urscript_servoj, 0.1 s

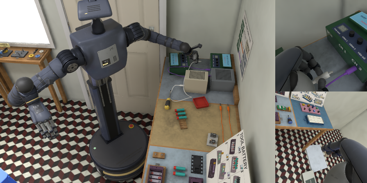R joints -16 70 56 120 81 -98 13, 379 -473 426, 0 0 -100, 100 0 0, 96, tips 15 -12 123, 21 106 124, 4 106 125, -13 107 122, -28 104 102. L joints -48 38 45 105 17 -74 119, 195 700 106, 39 17 -91, 57 -81 9, 0, tips 18 -36 106, 19 -56 108, 7 -45 63, -10 -43 56, -22 -42 50. Torso joints 803. Base. Camera 1248 -531 1311, -62 39 -68, 59 81 -7
servoj([-0.2709, 1.2233, 0.9830, 2.0995, 1.4087, -1.7067, 0.2341]) # right
rq_move(0) # right
set_thumb([0.015, -0.012, 0.123]) # right
set_index([0.021, 0.106, 0.124]) # right
set_middle([0.004, 0.106, 0.125]) # right
set_ring([-0.013, 0.107, 0.122]) # right
set_little([-0.028, 0.104, 0.102]) # right
servoj([-0.8433, 0.6581, 0.7930, 1.8325, 0.2985, -1.2872, 2.0760]) # left
rq_move(255) # left
set_thumb([0.018, -0.036, 0.106]) # left
set_index([0.019, -0.056, 0.108]) # left
set_middle([0.007, -0.045, 0.063]) # left
set_ring([-0.010, -0.043, 0.056]) # left
set_little([-0.022, -0.042, 0.050]) # left
set_torso([0.803])
set_base([0.000, 0.000, 0.0000])

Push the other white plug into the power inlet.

servoj([-0.2713, 1.2229, 0.9823, 2.1016, 1.4077, -1.7063, 0.2354]) # right
servoj([-0.8115, 0.6986, 0.7979, 1.6329, 0.2833, -1.1927, 2.0570]) # left
set_thumb([0.020, -0.050, 0.098]) # left
set_index([0.022, -0.041, 0.097]) # left
set_ring([-0.011, -0.042, 0.056]) # left
set_base([0.000, 0.000, -0.0005])
